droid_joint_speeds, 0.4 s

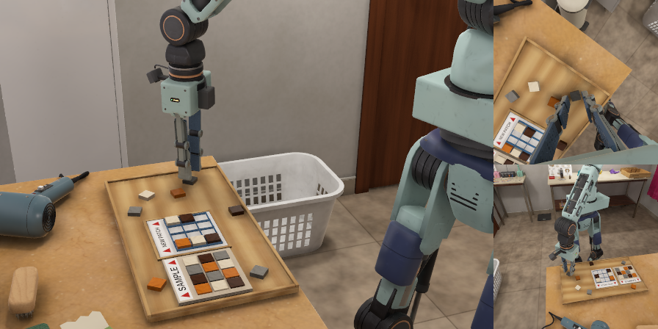R joints 21 54 -30 91 35 44 -7, 434 -365 51, 0 0 -100, -87 -50 0, 31. Torso joints 431. Base. Camera 1099 660 653, -55 -70 -44, -79 62 0

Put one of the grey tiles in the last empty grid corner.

[0.02, 0.05, 0.03, -0.01, 0.02, -0.05, -0.01, 0.78, 0.000, 0.000, 0.000, 0.000]
